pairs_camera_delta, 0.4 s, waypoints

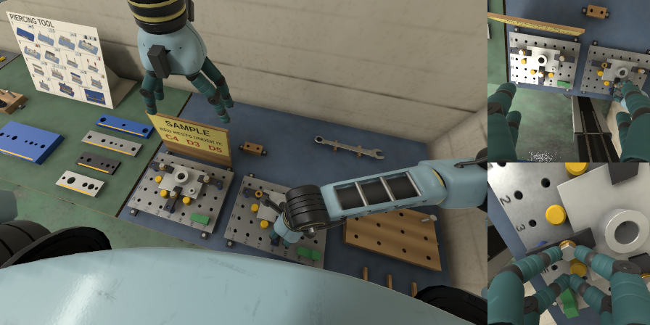R 115 189 554, 0 48 87, 61 -70 39, 10, tips 18 -14 130, 19 13 131, -19 6 130, -19 -4 130. L -95 -103 351, 0 49 87, 99 13 -7, 112, tips 19 66 131, 19 -66 131, -19 -66 131, -19 66 131. Base. Camera 653, 0 -49 -87

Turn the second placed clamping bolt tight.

R: position x=-14 y=+6 z=-4 rotation rx=-0.2 ry=+24.5 rz=+43.7 grip=-10 thumb thumb_x=+0 thumb_y=+21 thumb_z=-10 index index_x=+0 index_y=-33 index_z=-21 middle middle_x=+0 middle_y=-30 middle_z=-20 ring ring_x=+0 ring_y=+29 ring_z=-21 | L: position x=-1 y=+0 z=+0 | base forward=+0 left=+0 turn_left=+0.0
